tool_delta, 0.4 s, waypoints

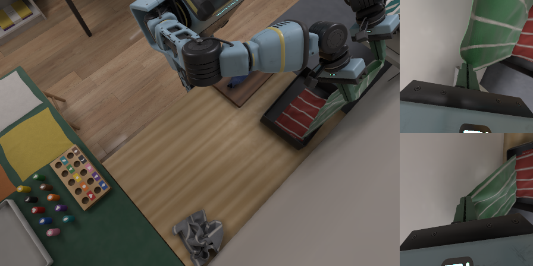R 435 607 323, 60 68 -43, -45 73 52, 2. L 573 620 478, 59 68 -43, -45 72 53, 2. Base. Camera 1004, 0 94 33, 100 0 0

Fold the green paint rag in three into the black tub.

R501499499500500500498 L500499499503500501499 B500500500
